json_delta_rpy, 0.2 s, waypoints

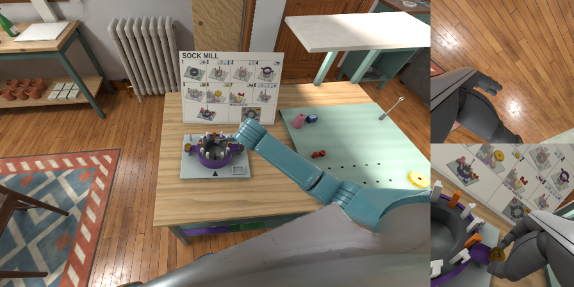R 460 -267 855, 1 0 -100, 83 -56 1, 12, tips 14 28 125, 15 65 126, 6 45 70. L -259 381 640, -95 20 -25, -27 -9 96, 96, tips 15 12 123, 21 -106 124, 4 -106 125. Base. Head -21 54. Camera 113 -26 1426, 55 -21 -81, -36 -93 0

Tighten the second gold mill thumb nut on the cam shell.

{"right": {"position": {"x": 0.4, "y": 0.7, "z": 0.2}, "rotation": {"roll": 0.1, "pitch": 0.0, "yaw": 0.0}, "grip": 0.16, "thumb": {"thumb_x": 2.8, "thumb_y": -2.6, "thumb_z": -1.0}, "index": {"index_x": -0.9, "index_y": 3.6, "index_z": -1.0}, "middle": {"middle_x": 0.0, "middle_y": 0.0, "middle_z": 0.1}}, "left": {"position": {"x": 0.2, "y": 0.1, "z": 0.0}}, "base": {"forward": 0.0, "left": -0.2, "turn_left": 0.0}}
